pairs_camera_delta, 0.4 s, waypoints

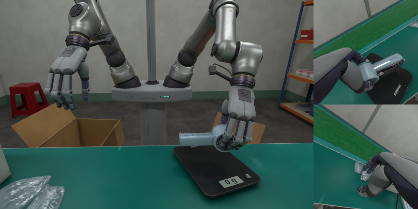R -226 -13 516, 2 94 35, -22 35 -91, 53, tips 17 16 137, 26 86 138, 5 86 138, -15 87 134. L 194 93 526, -20 88 43, 11 -42 90, 50, tips 15 -18 137, 25 -84 138, 6 -85 138, -15 -84 134. Camera 1090, -2 -94 -35

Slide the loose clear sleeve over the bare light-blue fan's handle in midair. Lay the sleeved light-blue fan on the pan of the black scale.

R: position x=+0 y=+0 z=+0 grip=-1 thumb thumb_x=+0 thumb_y=-1 thumb_z=+0 index index_x=+0 index_y=+0 index_z=+0 middle middle_x=+0 middle_y=+1 middle_z=+0 ring ring_x=+0 ring_y=+0 ring_z=+0 | L: position x=+17 y=+33 z=+16 rotation rx=-0.1 ry=-0.7 rz=-0.9 grip=-15 thumb thumb_x=+3 thumb_y=-48 thumb_z=-18 index index_x=-2 index_y=+29 index_z=-8 middle middle_x=+0 middle_y=+16 middle_z=-5 ring ring_x=+1 ring_y=+8 ring_z=-1
